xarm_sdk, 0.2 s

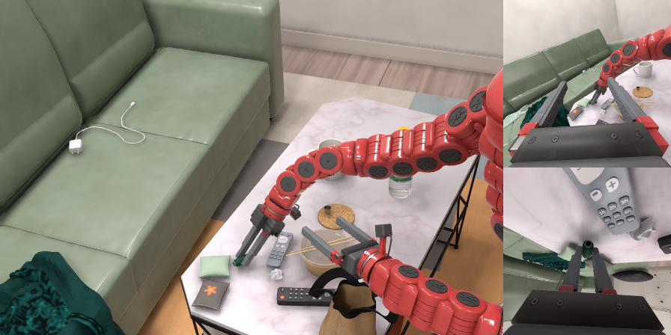R 716 55 481, 41 50 -76, -79 62 -2, 19. L 469 158 754, 83 -55 -7, -55 -80 -24, 80. Camera 116 1226 1835, 33 -70 -63, -92 -38 -7
right.set_servo_cartesian([716.5, 55.1, 481.3, -178.6, 40.4, -127.1])
right.set_gripper_position(202)
left.set_servo_cartesian([469.2, 158.1, 753.9, -106.5, -75.5, -107.7])
left.set_gripper_position(850)

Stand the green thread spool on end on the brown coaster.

right.set_servo_cartesian([713.7, 37.6, 521.7, -168.1, 39.9, -109.1])
right.set_gripper_position(169)
left.set_servo_cartesian([469.0, 157.9, 754.0, -106.5, -75.4, -107.6])
